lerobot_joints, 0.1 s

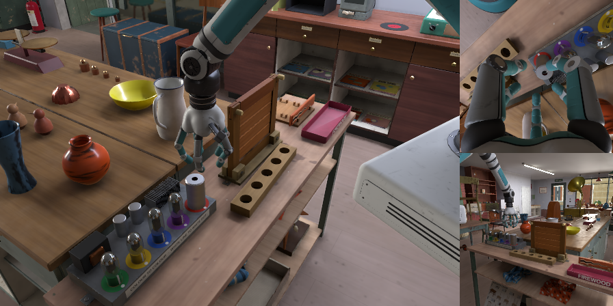R joints -31 41 98 0 41 4, 539 286 214, 0 0 -100, 89 45 0, 63, tips 0 -39 146, 38 -12 147, 23 32 147, -23 32 146, -37 -12 147. Torso joints 802. Base. Camera -105 638 746, 68 -45 -58, -55 -83 0
{"j1.pos": -30.8, "j2.pos": 41.3, "j3.pos": 98.0, "j4.pos": -0.1, "j5.pos": 40.7, "j6.pos": 4.2, "grip.pos": 40, "thumb_x.pos": 0.0, "thumb_y.pos": -39.3, "thumb_z.pos": 146.4, "index_x.pos": 37.8, "index_y.pos": -11.9, "index_z.pos": 146.8, "middle_x.pos": 23.0, "middle_y.pos": 32.1, "middle_z.pos": 146.9, "ring_x.pos": -23.0, "ring_y.pos": 31.8, "ring_z.pos": 146.3, "little_x.pos": -37.3, "little_y.pos": -12.2, "little_z.pos": 146.6, "t1.pos": 801.6, "forward.pos": 0.0, "left.pos": 0.0, "turn_left.pos": 0.0}

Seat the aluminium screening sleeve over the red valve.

{"done": true}
